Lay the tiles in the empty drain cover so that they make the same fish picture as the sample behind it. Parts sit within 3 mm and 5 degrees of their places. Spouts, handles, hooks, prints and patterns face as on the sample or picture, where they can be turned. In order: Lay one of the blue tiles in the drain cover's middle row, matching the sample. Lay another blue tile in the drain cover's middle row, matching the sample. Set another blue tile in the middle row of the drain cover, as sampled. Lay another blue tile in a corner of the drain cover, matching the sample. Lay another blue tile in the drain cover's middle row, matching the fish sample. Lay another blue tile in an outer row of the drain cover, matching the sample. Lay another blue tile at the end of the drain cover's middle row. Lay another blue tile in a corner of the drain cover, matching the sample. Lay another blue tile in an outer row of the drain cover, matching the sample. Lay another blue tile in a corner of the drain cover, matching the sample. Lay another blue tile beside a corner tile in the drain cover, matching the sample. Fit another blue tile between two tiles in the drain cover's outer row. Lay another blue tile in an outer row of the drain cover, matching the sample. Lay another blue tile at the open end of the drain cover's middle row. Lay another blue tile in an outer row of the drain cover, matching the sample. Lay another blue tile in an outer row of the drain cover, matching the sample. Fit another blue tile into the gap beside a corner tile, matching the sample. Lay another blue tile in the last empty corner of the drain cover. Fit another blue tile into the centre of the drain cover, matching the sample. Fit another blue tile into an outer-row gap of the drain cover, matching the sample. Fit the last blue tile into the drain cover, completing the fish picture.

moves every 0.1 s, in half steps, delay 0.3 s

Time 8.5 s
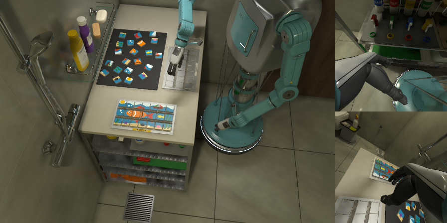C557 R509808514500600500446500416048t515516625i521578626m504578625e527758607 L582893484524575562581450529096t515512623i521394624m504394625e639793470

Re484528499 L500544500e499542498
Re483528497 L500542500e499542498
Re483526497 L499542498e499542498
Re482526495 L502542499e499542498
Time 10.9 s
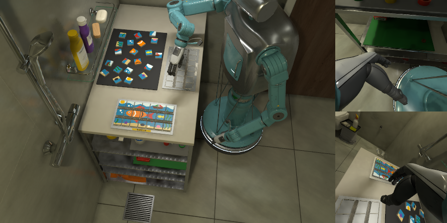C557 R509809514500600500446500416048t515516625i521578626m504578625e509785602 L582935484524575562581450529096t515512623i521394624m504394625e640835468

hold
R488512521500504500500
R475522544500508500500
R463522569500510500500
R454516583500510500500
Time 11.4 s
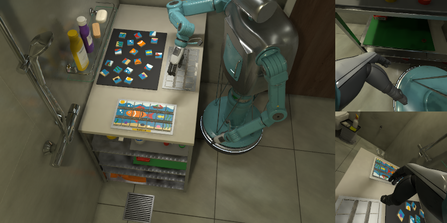C557 R509809514500600500446500416048t515516625i521578626m504578625e509785602 L582936484524575562581450529096t515512623i521394624m504394625e640835467

R449518592500512500500
R449522592500512500500
R449526592500512500500
R449526592502512499500
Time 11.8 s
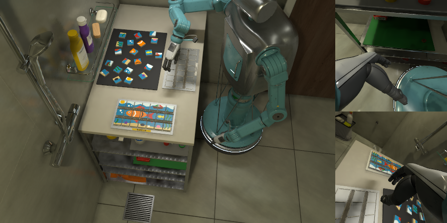C557 R502813527500600500440500420048t515516625i521578626m504578625e512787616 L582936484524575562581450529096t515512623i521394624m504394625e640835467

R449524592500512500500
R449524592500512500500e543480570
R449524592500512500500e542476564
R449526592500510500500
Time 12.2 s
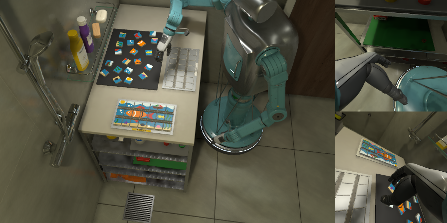C557 R491817546500600500434500425048t515516625i521578626m504578625e519786634 L582936484524575562581450529096t515512623i521394624m504394625e640835467

R449526592500510500500
R449524592500512500500
R449524592503512501500
R449524592501512502500
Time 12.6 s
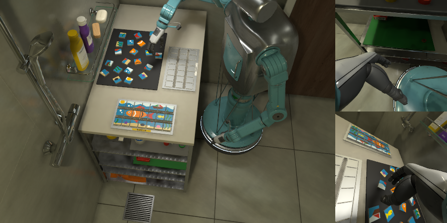C557 R480823565500600500428500431048t515516625i521578626m504578625e529782648 L582936484524575562581450529096t515512623i521394624m504394625e640835467

R449524592500512500500
R447524593500512500500
R449526592500512500500
R449526592500512500500
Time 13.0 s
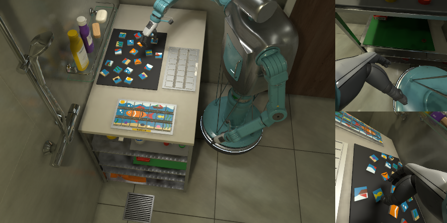C557 R470828585500600500422500437048t515516625i521578626m504578625e535779655 L582936484524575562581450529096t515512623i521394624m504394625e640835467

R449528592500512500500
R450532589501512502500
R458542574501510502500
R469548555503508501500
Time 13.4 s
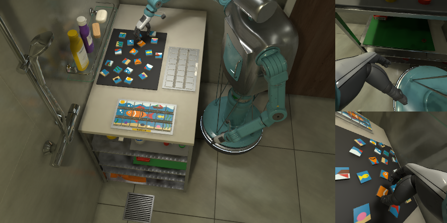C557 R459833604501600500417500444048t515516625i521578626m504578625e538778658 L582936484524575562581450529096t515512623i521394624m504394625e640835467

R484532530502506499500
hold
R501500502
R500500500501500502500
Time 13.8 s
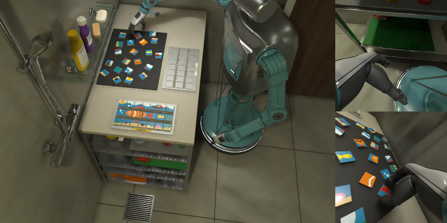C557 R450841620500600500413500450048t515516625i521578626m504578625e537781656 L582936484524575562581450529096t515512623i521394624m504394625e640835467

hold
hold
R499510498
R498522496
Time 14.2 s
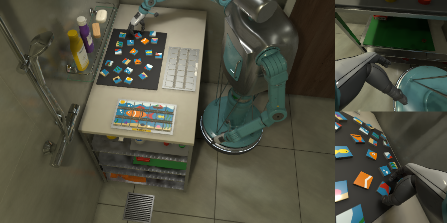C557 R449843622500600500413500451048t515516625i521578626m504578625e537782655 L582936484524575562581450529096t515512623i521394624m504394625e640835467

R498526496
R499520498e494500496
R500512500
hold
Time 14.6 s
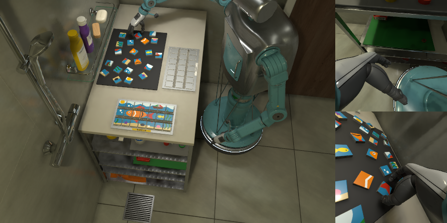C557 R449845621500600500413500451048t515516625i521578626m504578625e536783655 L582936484524575562581450529096t515512623i521394624m504394625e640835467

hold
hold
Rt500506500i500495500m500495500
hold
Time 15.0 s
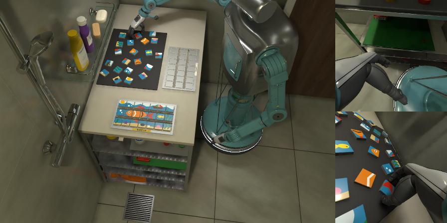C557 R449848621500600500413500451048t515516625i521578626m504578625e536783654 L582936484524575562581450529096t515512623i521394624m504394625e640835467

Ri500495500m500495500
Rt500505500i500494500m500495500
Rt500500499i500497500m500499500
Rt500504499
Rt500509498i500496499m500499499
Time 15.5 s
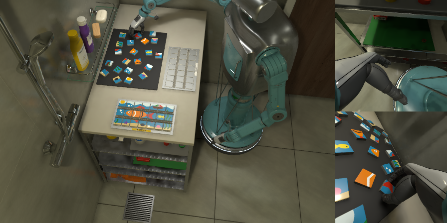C557 R449848621500600500413500451038t515520625i521573626m504573625e536783654 L582936484524575562581450529096t515512623i521394624m504394625e640835467

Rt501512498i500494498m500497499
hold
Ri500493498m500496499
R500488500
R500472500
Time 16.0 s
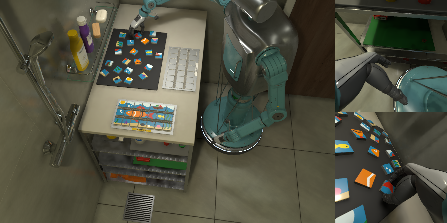C557 R449848621500600500413500451036t515521624i521572626m504573625e536783654 L582936484524575562581450529096t515512623i521394624m504394625e640835467

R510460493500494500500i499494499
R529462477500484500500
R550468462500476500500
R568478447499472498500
